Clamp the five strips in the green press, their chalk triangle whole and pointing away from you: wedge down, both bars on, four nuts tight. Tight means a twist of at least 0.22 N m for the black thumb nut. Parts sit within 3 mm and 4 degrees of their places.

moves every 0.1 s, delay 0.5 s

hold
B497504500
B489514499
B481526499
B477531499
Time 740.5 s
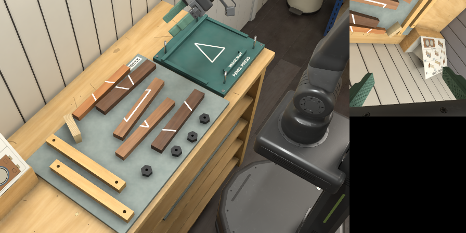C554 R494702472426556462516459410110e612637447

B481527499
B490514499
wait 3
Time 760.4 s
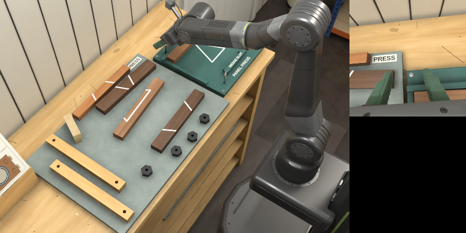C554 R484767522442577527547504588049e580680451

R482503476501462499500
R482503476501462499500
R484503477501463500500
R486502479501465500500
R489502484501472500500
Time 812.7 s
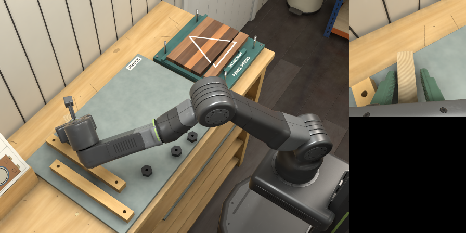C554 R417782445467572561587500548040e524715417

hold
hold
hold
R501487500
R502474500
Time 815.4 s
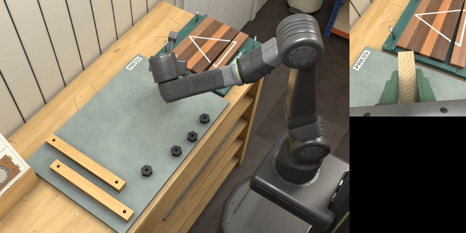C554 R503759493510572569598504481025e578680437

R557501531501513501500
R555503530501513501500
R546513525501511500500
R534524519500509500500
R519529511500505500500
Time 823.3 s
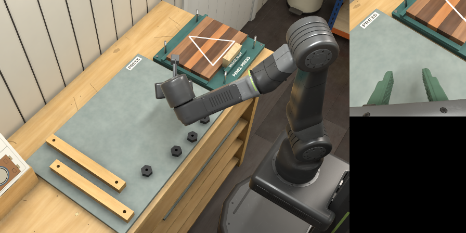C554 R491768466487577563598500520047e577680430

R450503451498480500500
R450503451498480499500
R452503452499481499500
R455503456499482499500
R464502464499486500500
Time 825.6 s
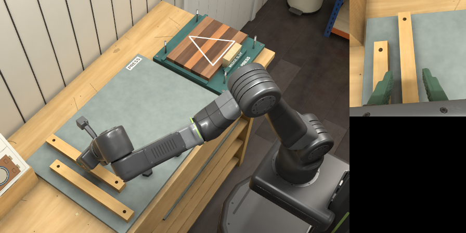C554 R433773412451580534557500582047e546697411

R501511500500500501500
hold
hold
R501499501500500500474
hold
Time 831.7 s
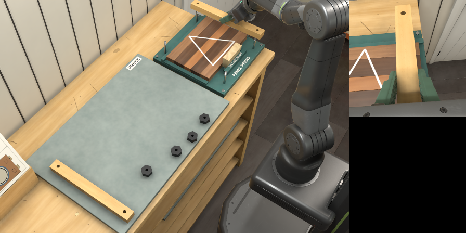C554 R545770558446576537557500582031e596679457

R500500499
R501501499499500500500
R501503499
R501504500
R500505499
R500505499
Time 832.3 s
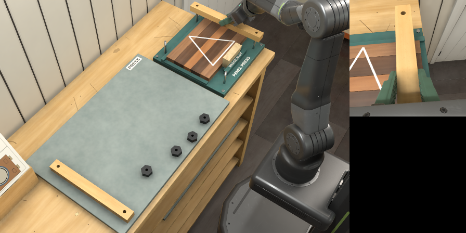C554 R545772558446576537557500582031e595679458

R500505499
R500505499
R500505499
R500505499
R501505499
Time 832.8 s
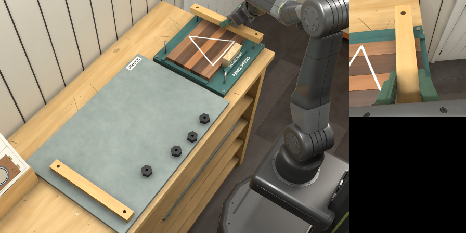C554 R545774558446576537557501582031e595679459

R501504499
R500504499
R500505499
R500505499
R500503499
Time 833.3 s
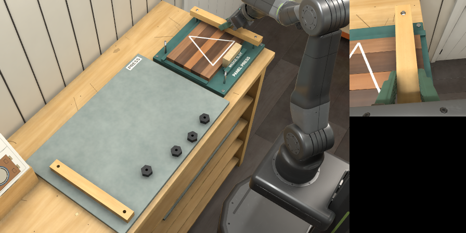C554 R545778558446576537557501582031e594680461

R500501499
hold
hold
R500500499500500500515
hold
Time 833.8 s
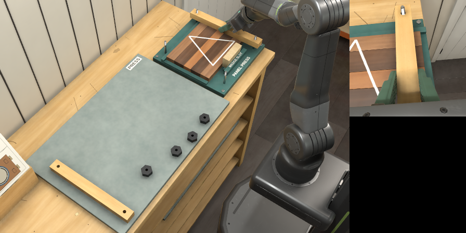C554 R545780558446576537557501582031e594680462

hold
hold
hold
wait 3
R500486500
R499472497
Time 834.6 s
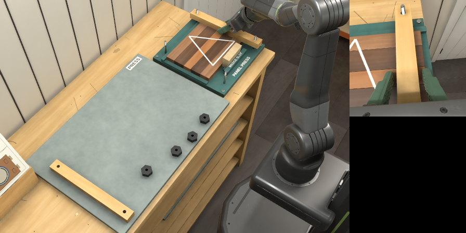C554 R545780557446576536557501582046e594680462

R493464486
R484465473501500499500
R475477458
R468492447
R466501442499500499500
R465502442
R465502443
R466502442
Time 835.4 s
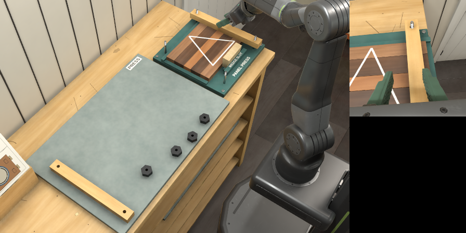C554 R540766550447576537557500582046e598677448

R466502442499500500500
R465502442
R465502443499499499500
R465502443
R465503443
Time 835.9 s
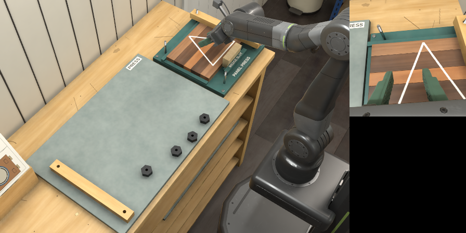C554 R522766520448577537558500582046e605676436

R465503442498500500500
R465503443
R465503443499500499500
R465503443499500499500
R465502444
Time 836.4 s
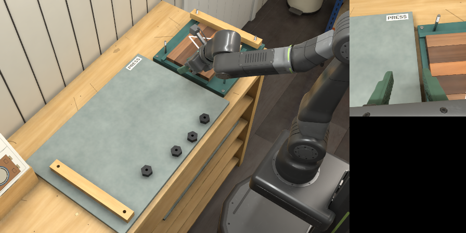C554 R503767489449578536557499582046e605676435

R465502444
R465503444499500499500
R465503443
R465502443499500499500
R466502444
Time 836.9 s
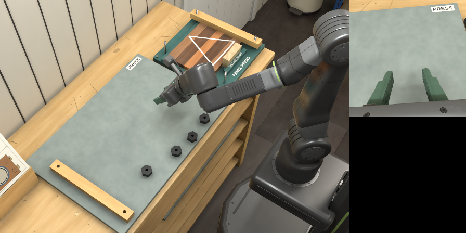C554 R485768458450579535557500582046e591677433

R466502444498499499500
R466502444
R466501444
R467501445
R469501449499500500500
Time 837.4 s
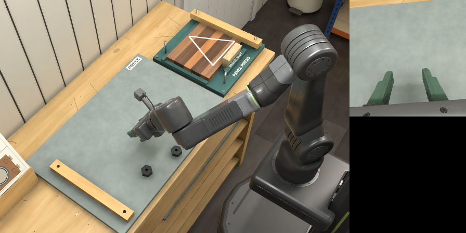C554 R466770428451580535557499582046e572682422

R476501459
R483500472
R492499486500499500500
hold
hold
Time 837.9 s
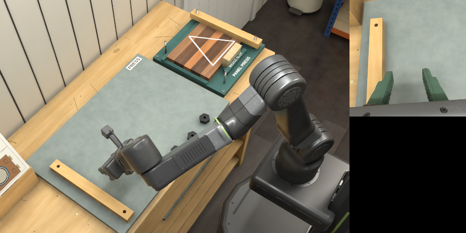C554 R447771398452581534557500582046e555693406

hold
hold
hold
R501499501
R502499502
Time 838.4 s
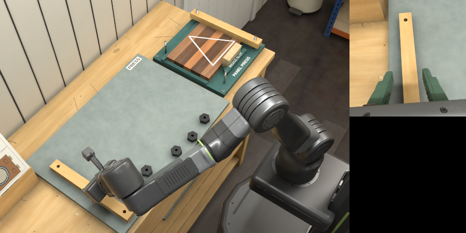C554 R441771387452581533557500582046e550697402

hold
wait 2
R494508505501500503500
R487518510503500505500
R487526511504500505500
R491528508503500504500
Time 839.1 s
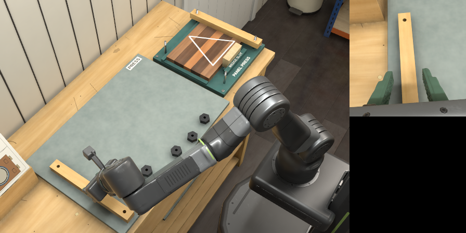C554 R441771388452581533557500582046e550697402

R496525504
R499521502
R501511500
hold
R501499500
R501499501500500500474
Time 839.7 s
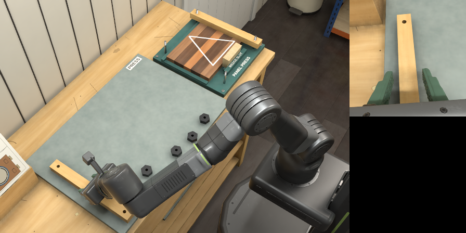C554 R436783392447576537557500582046e545702401

hold
hold
R501499500
hold
hold
hold
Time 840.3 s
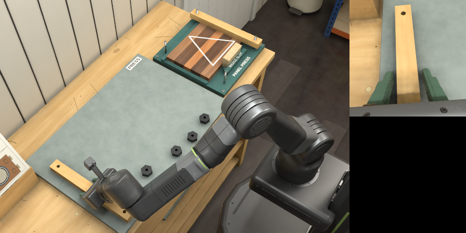C554 R436787392447576537557500582046e544702400

hold
R501487500
R501474501
R502462502
R504457504
R510458514
R518464527
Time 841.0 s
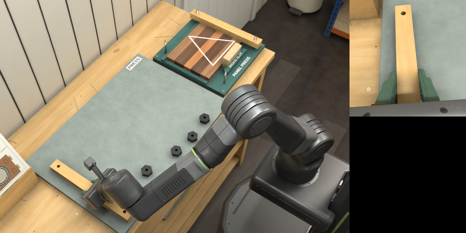C554 R436785391447576537557500582031e544702400

R527478541
R532491550
R535498554
R535499554
R535499554500501500500
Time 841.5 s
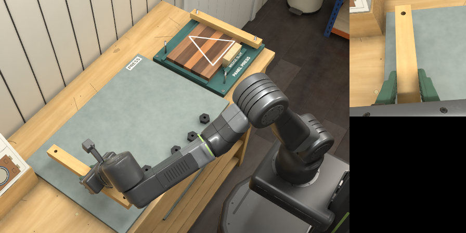C554 R440766397447576537556500583031e553694407

R535499554
R535499554
R535499554
R535499553
R536499553
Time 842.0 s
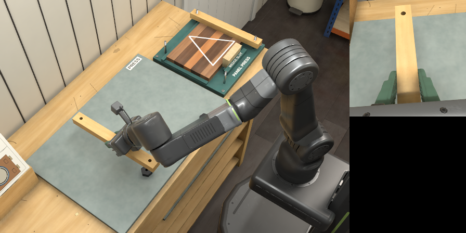C554 R457763425446576537557500582031e570683422

R536499554
R535499554
R534499554
R534499553
R535499553
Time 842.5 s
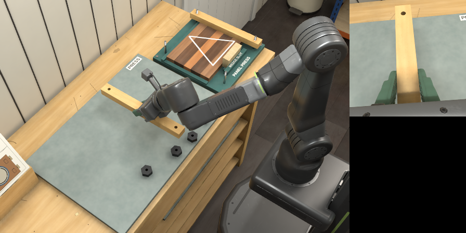C554 R476763453446576537557500582031e588677433

R535499554
R534499554
R534500553
R533501551
R529503547
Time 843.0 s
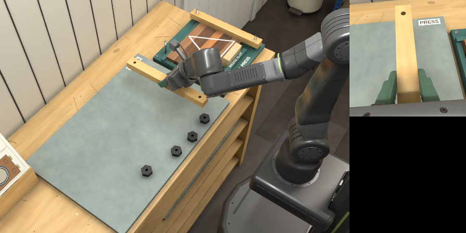C554 R494763482446576536557501582031e602676436

R521510535
R513514522
R506510510
hold
hold
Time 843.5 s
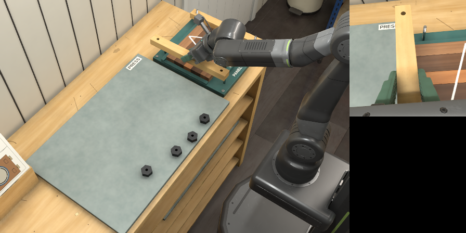C554 R512764509446576537557501582031e605676435

hold
hold
hold
R499500499
R499500498
R499500499
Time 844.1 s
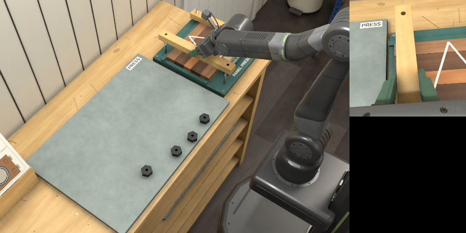C554 R515768515447576537557500582031e603676437

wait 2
R500503500
R499506500500501500500
R499508500
R500506500
R501504500
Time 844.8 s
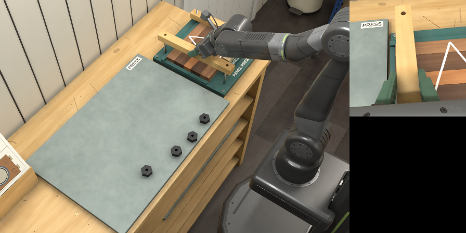C554 R515768515447576537557500582031e602676437

hold
hold
hold
hold
R500501500500500501500
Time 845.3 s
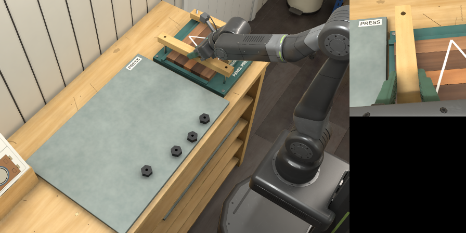C554 R514771515447576537558500582031e600676439

R500503500
R501505499
R501505499
R500505500
R500505500
R500505500
R501505499
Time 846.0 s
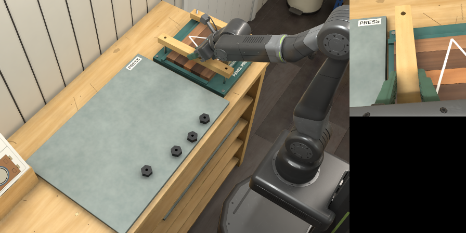C554 R515773515446576537558501582031e600676439

R500506500
R500506500
R500505500
R501505499
R501505499
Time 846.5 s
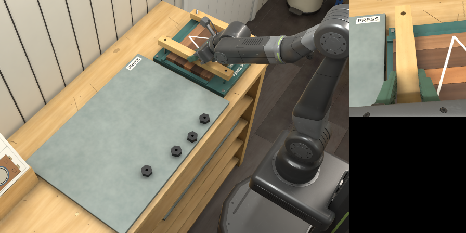C554 R515776515446576537558501582031e598676440

R500505500
hold
hold
hold
hold
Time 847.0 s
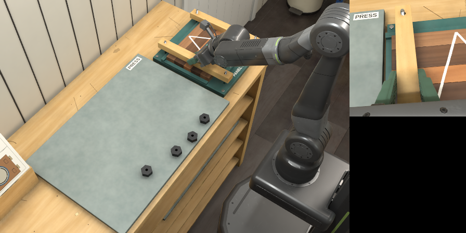C554 R515779515446576537558501582031e596677441

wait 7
R500500500500500500515
hold
hold
hold
hold
hold
